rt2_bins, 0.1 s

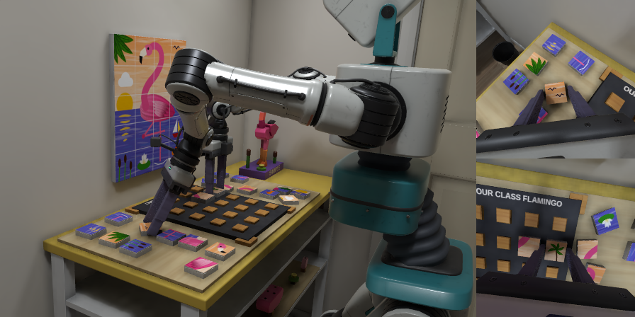R 549 -113 36, -1 0 -100, -1 -100 0, 55. L 546 204 28, 30 32 -90, 73 -69 0, 62. Base. Camera -92 993 455, 44 -86 -24, -88 -47 6

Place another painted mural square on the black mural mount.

0 128 128 128 128 128 128 140 128 128 128 128 128 128 160 128 128 128
